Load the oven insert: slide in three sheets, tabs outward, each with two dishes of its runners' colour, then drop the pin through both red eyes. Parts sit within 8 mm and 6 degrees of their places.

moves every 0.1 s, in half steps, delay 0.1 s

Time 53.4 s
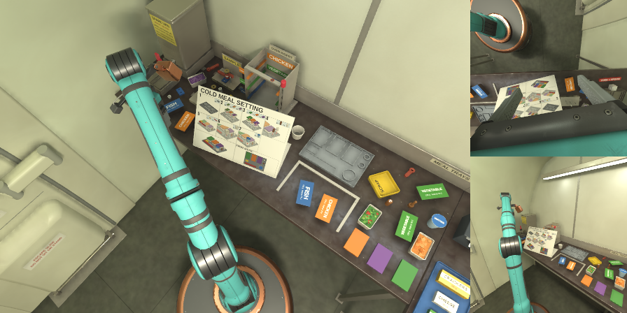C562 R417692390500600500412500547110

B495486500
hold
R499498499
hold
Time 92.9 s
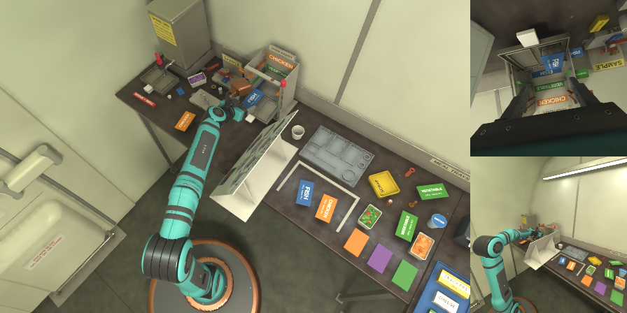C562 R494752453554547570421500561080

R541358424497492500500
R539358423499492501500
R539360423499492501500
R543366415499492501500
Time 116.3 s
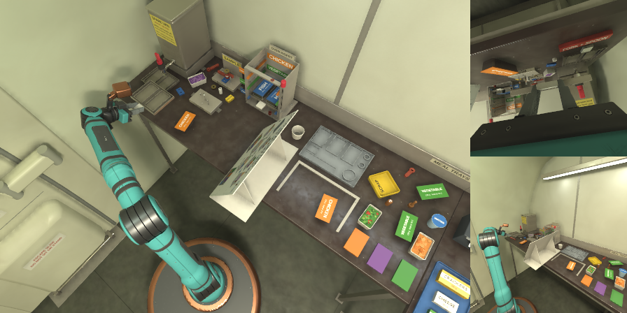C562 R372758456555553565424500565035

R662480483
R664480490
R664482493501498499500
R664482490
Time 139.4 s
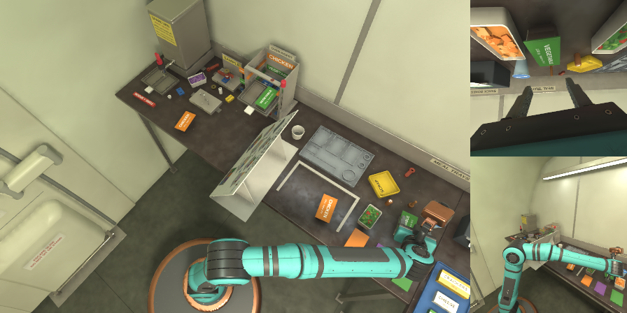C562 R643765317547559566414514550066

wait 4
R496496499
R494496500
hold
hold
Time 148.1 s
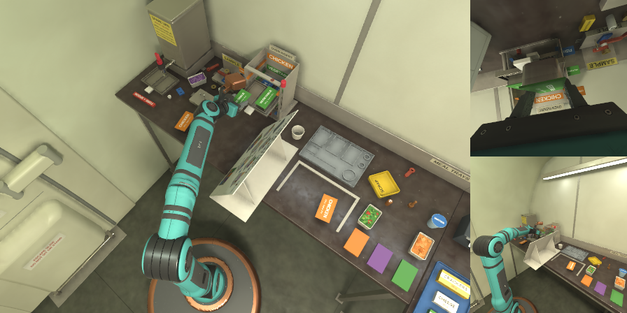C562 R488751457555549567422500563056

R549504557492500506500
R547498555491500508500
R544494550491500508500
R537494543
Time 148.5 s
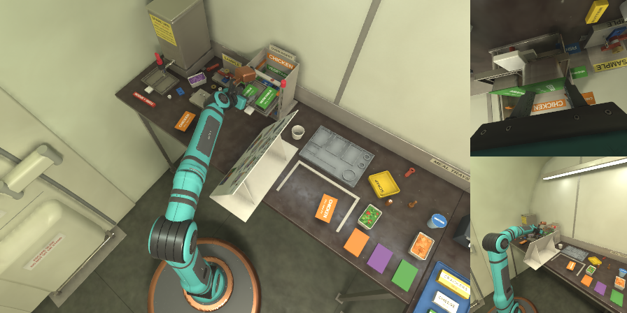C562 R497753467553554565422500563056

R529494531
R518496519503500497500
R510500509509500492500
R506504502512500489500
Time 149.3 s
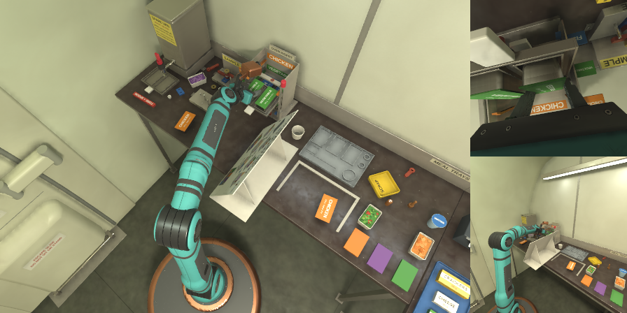C562 R503754474555550567422500563056

hold
hold
hold
hold
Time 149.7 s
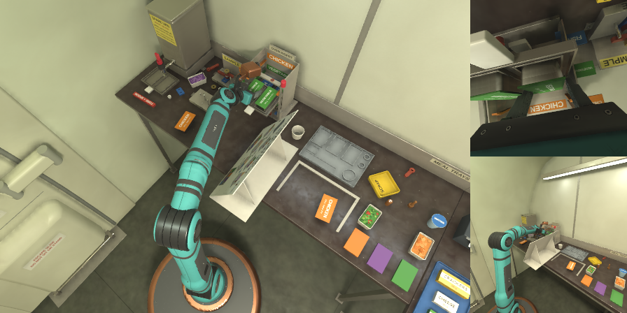C562 R503754474555549567422500563066

R486482480
R472466462
R457448440
R452446434
R462466432
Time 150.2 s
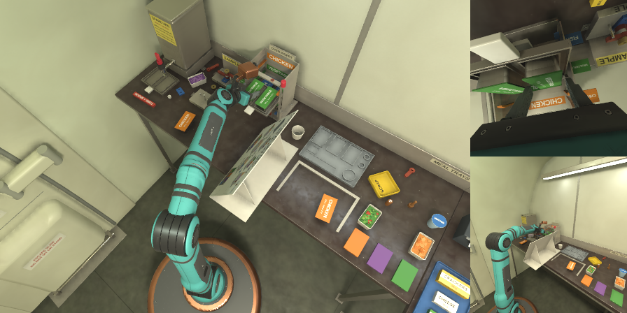C562 R499750470555549568422500563066

R475496432
R491536428500500500500
R504560426501500499486
R512570436
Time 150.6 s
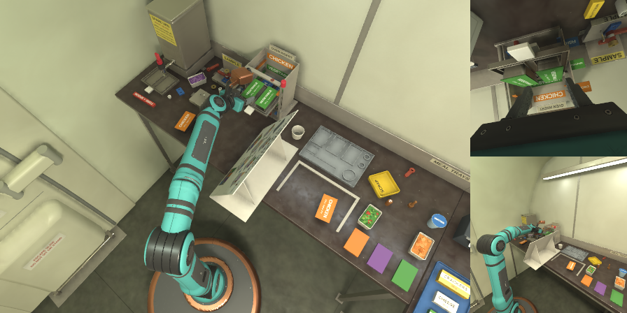C562 R494748458555549568422500563066

R511568454
R511556478
R508546494
R507528501
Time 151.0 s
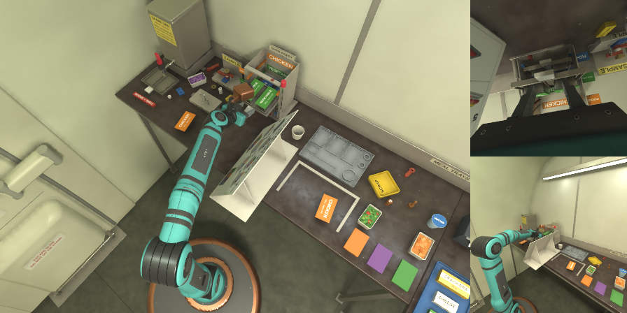C562 R495759450555548568422500563052

hold
hold
R500496497500500500479
hold
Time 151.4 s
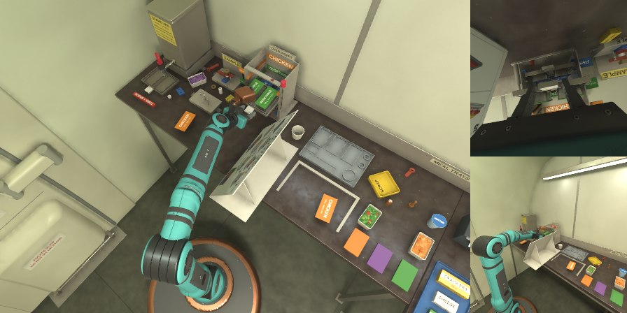C562 R496763450555549568422500563052

hold
hold
R500496500
R508486509
R517476520
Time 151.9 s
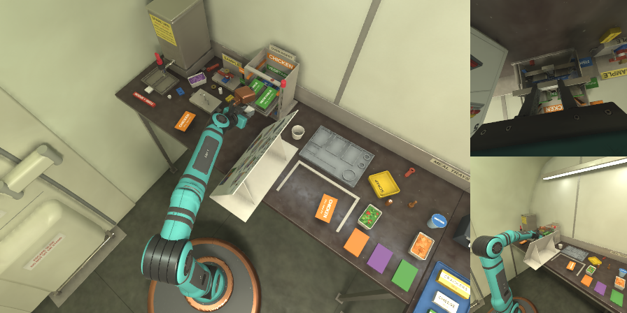C562 R496763450555549568422500563036

R527472532
R535476539
R540484546
R543490548
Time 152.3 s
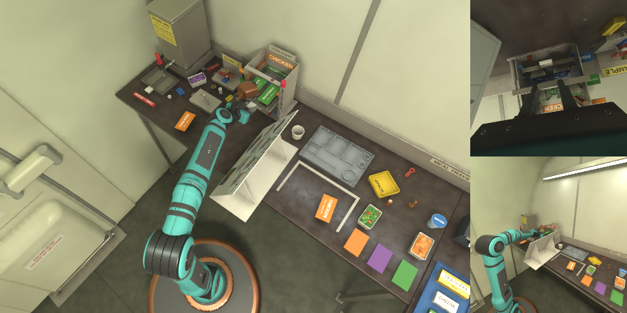C562 R500760455555549568422500563036

R544494550
R543494548
R535494542
R529494534
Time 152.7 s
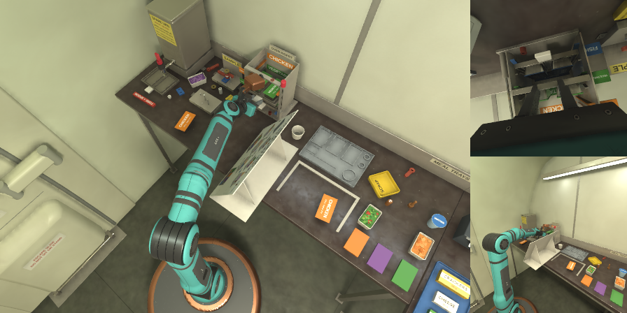C562 R507759463555549567422500563036

R518494519
hold
hold
R500498500503500500516
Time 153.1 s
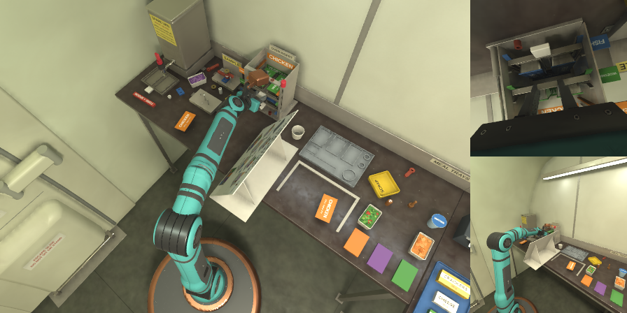C562 R511759468555549568422500563036

hold
hold
R500498497
hold
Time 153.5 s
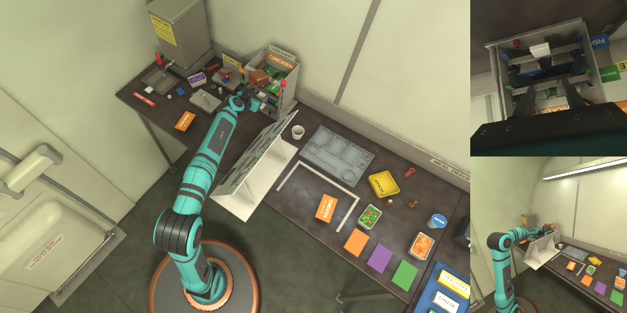C562 R511759468555549568422500563052

hold
hold
R485480481
R472460465
R465428458
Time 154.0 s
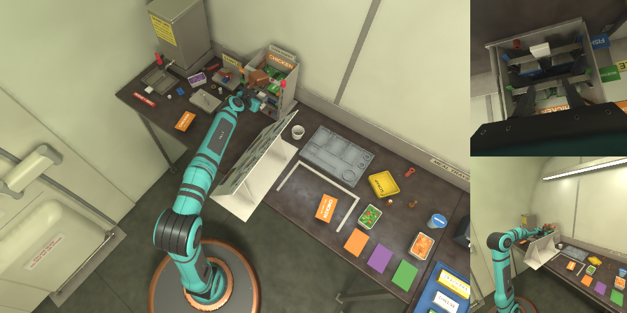C562 R511759468555548568422500563052

R467410465
R462412485
R448430502499500501504
R415456521
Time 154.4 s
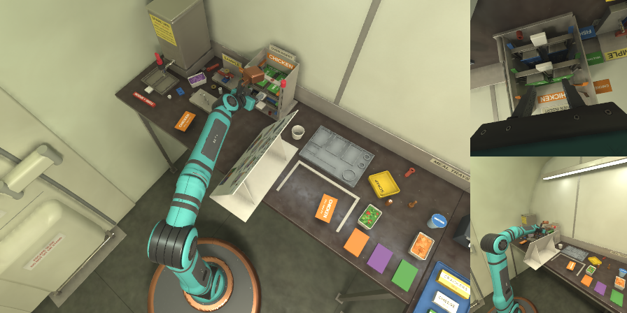C562 R505746462555548568422500563052

R384478534
R360492544500502500500
R348498548
R346498548499502501500
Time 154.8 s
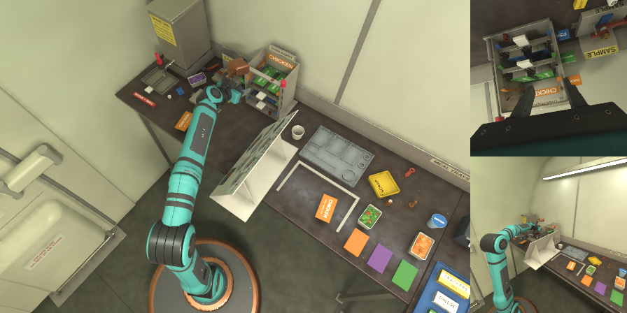C562 R488741467555549568423500563056

R344498546
R344498546499500501500
R344500546499500501500
R346502548
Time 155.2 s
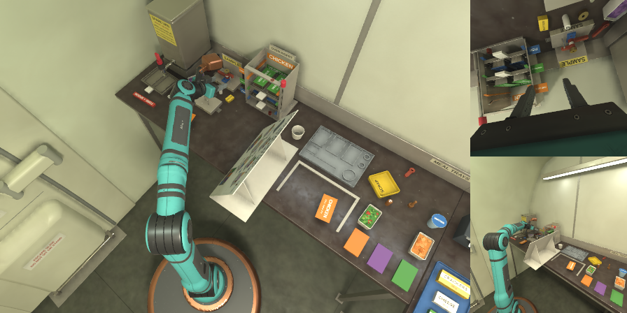C562 R462741475556550567423500564056

R346504548499500501500
R346508548499500501500
R346514548
R347522546499500501500
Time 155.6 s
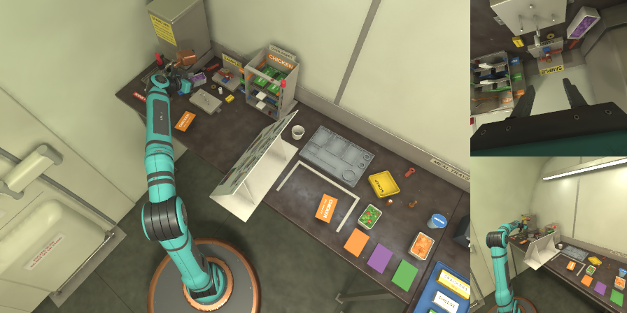C562 R436742484556551566424500565056

R348528545
R350536543499500501500
R351542545
R354550544499500501500
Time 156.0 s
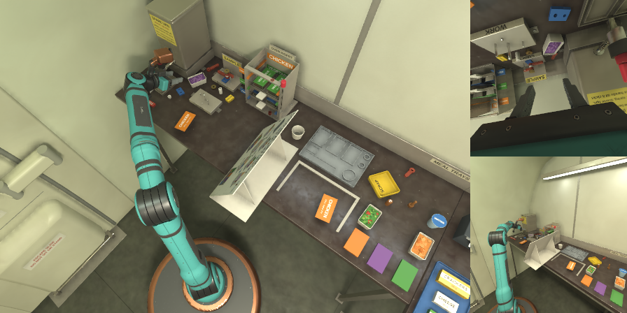C562 R410747492556551565424500565056

R357556544
R358562543
R362566541
R371568538499500501500
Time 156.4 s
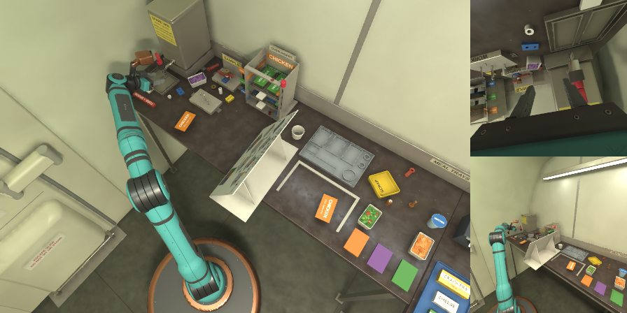C562 R385756500556552565424500565056

R387564534
R414552525
R440536516
R468518509501500501500
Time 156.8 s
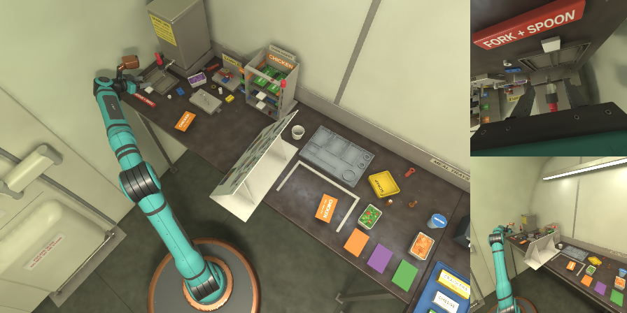C562 R365768506556553564424501565056

hold
hold
R500498497
hold
hold
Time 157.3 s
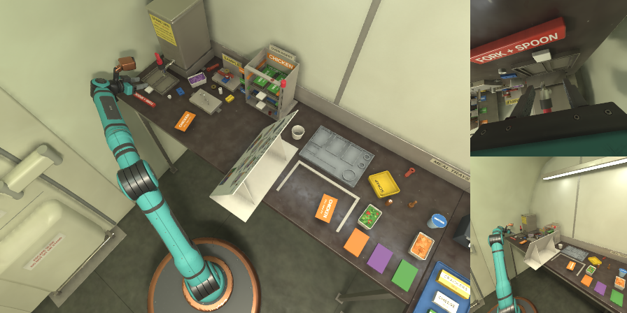C562 R361771507555553564424500565056

R504514501
R510532506
R515550510
R515556510
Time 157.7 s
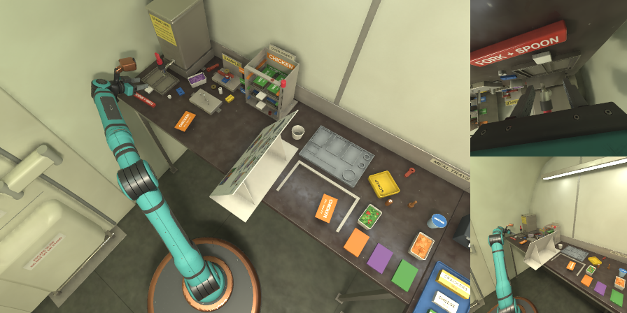C562 R361773508555553564424500565056

R512554508
R509548505
R507540504
R506532502
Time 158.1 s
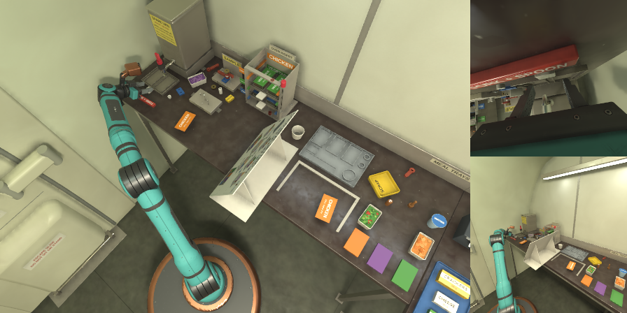C562 R363783510555553564424500565056

R504520501
hold
hold
R500498497500500500460
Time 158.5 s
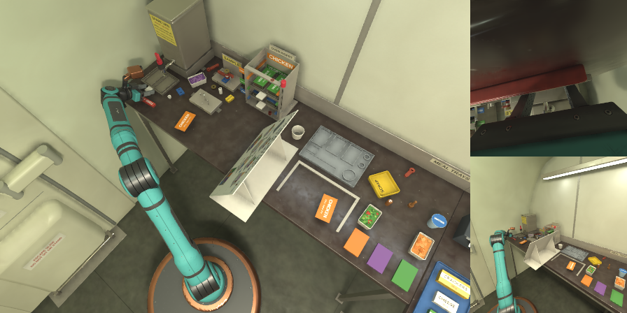C562 R364787510555553564424500565056

R500498497500500500460
R500498497500500500460
R501498499500500500465
hold
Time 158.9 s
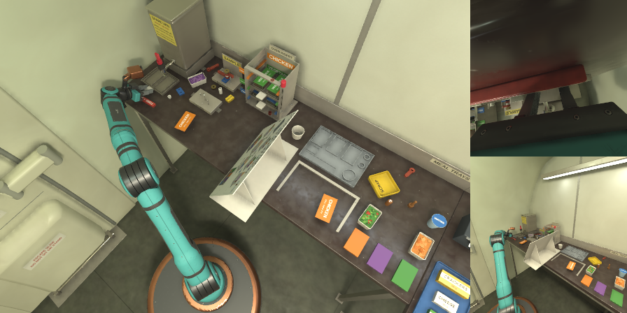C562 R364787510555553565424500565035

hold
R494480489
R484464478
R469456459
R457458443
R448456435
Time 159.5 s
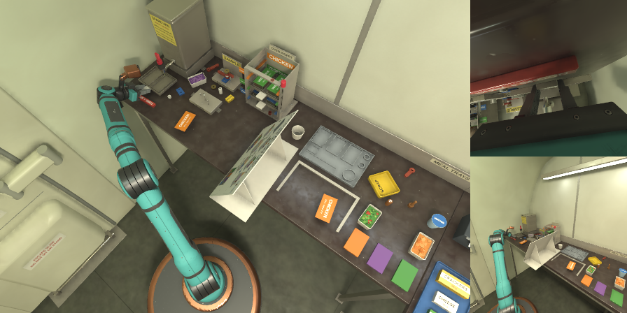C562 R361783507555553564424500565035

R446446434
R449434431
R450434421
R450448400
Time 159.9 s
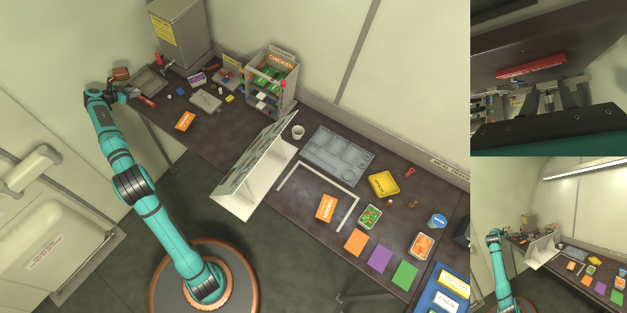C562 R352774496555553564424500565035

R447462376
R451470356500498500500
R462472346
R496468350
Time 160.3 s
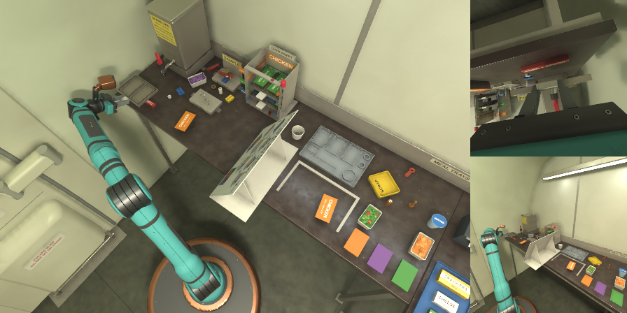C562 R343768475555553565424500565035

R535464360
R582460386
R618458406
R641458428
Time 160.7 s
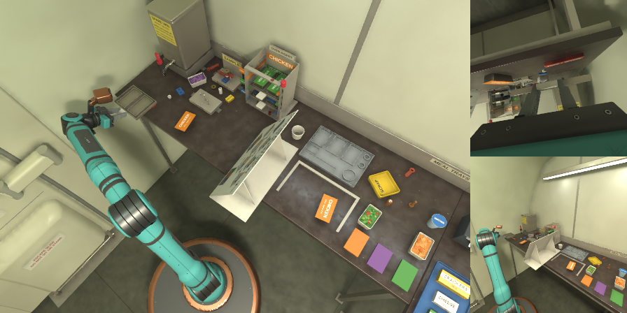C562 R352762452554553565423500564035

R649458437
R652458440
R652458442
R654458441
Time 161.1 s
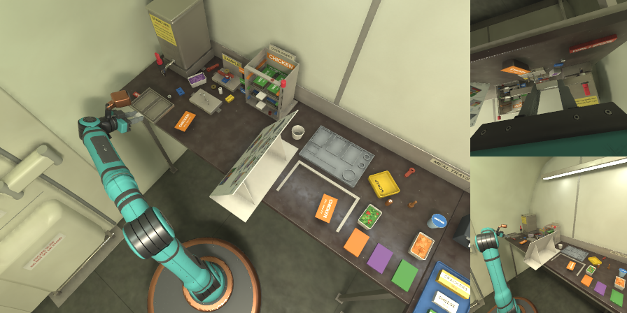C562 R374756443554553565423500564035

R652458442
R652458442
R652456442
R652458442
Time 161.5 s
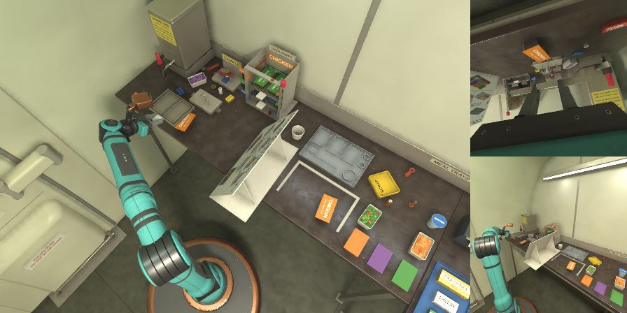C562 R400750434554554565423500564035

R651458441
R651458441
R651458444
R656458451
